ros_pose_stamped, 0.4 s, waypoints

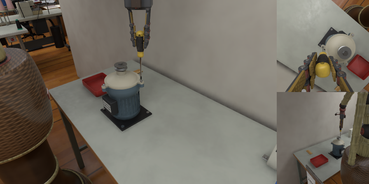R 582 -150 376, 0 1 -100, -79 61 1, 31. Base. Camera 278 -806 623, 33 76 -55, 90 -43 -5
pose: {position: {x: 0.5824, y: -0.1496, z: 0.3760}, orientation: {x: 0.441, y: -0.897, z: -0.004, w: 0.001}}
gripper: {position: 0.0307}
base: {forward: 0.0000, left: 0.0000, turn_left: 0.000}

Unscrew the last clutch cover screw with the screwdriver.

pose: {position: {x: 0.5804, y: -0.1485, z: 0.3671}, orientation: {x: 0.756, y: -0.654, z: -0.001, w: 0.001}}
gripper: {position: 0.0000}
base: {forward: 0.0005, left: 0.0002, turn_left: 0.000}
